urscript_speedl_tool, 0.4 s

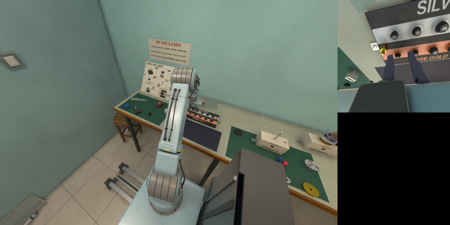R 177 593 689, 0 100 1, 89 0 -46, 28. Base. Camera 647, 0 68 73, 100 0 0

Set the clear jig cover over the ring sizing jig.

speedl(in_tool([0.205, 0.068, -0.015, 0.02, 0.16, -0.38]), a=5)
rq_move(155)
set_base([0.000, 0.000, 0.000])
